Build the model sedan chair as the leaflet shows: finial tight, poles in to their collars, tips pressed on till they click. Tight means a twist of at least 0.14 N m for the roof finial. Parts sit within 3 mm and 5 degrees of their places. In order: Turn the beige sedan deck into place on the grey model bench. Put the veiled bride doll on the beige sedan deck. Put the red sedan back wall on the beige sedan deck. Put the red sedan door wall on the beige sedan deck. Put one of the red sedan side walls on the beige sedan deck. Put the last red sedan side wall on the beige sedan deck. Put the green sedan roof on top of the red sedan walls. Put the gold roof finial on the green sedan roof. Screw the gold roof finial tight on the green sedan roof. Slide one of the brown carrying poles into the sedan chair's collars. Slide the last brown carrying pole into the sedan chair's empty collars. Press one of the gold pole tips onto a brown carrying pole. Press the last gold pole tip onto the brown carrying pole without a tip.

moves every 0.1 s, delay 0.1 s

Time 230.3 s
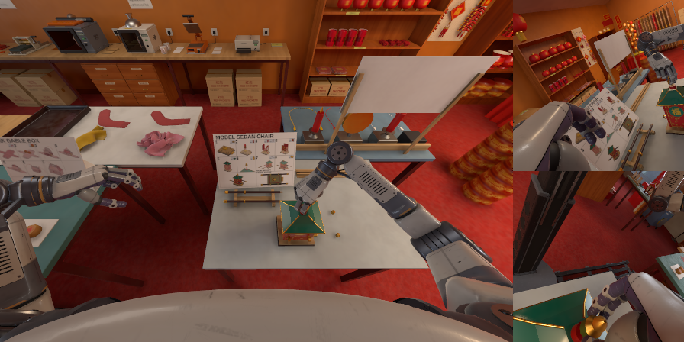C551 R547640320498600499422498438019t516528625i524563625m507562625r490543556l478542551e613604276 L416602308547587511437542435046t515484624i524423625m506423625r490459566l478461560e398620230 E500551

R500500500
hold
hold
hold
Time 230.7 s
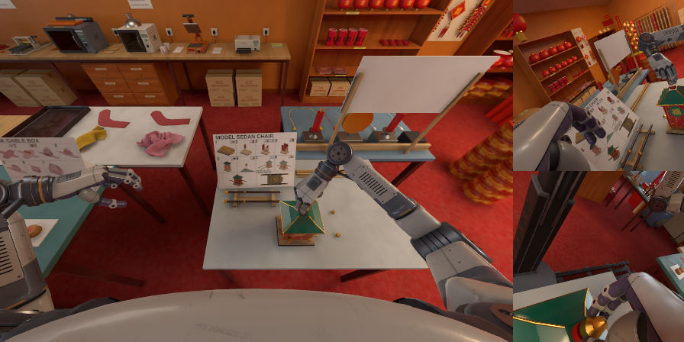C551 R547641320498600499422497438019t516528625i524563625m507562626r490543556l478542551e613605276 L416602308547587511437542435046t515484624i524423625m506423625r490459566l478461560e398620230 E500551

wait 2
R500496500
R500493500
R499493500500500499500
R499497500
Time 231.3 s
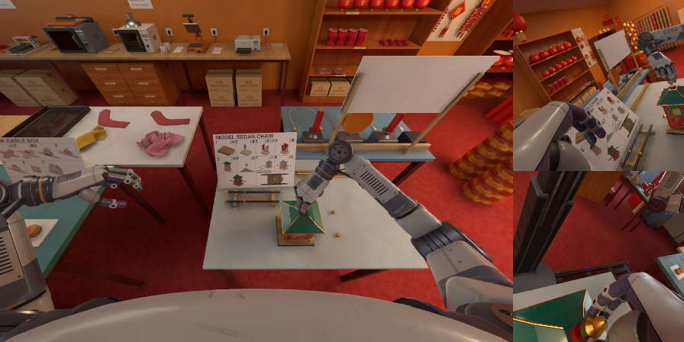C551 R547639320498600499422498438019t516528625i524563625m507562626r490543556l478542551e613604276 L416602308547587511437542435046t515484624i524423625m506423625r490459566l478461560e398620230 E500551

R499501500501500499500
R500503500
hold
hold
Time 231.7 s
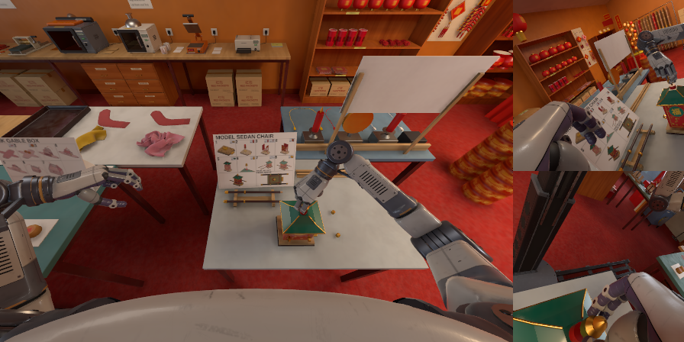C551 R547639320499600500422499438019t516528625i524563625m507562626r490543556l478542551e613604276 L416602308547587511437542435046t515484624i524423625m506423625r490459566l478461560e398620230 E500551

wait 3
R501501500499500499500
R501502500
R501502500
R500503500
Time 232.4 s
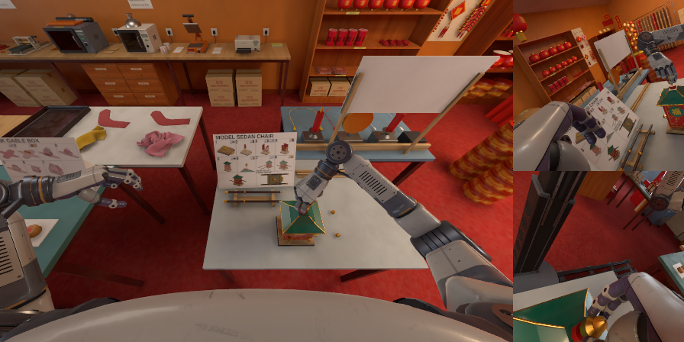C551 R547640320500600499422499438019t516528625i524563625m507562626r490543556l478542551e613604276 L416602308547587511437542435046t515484624i524423625m506423625r490459566l478461560e398620230 E500551

R500504500
R500505500
R500505500
R500505500
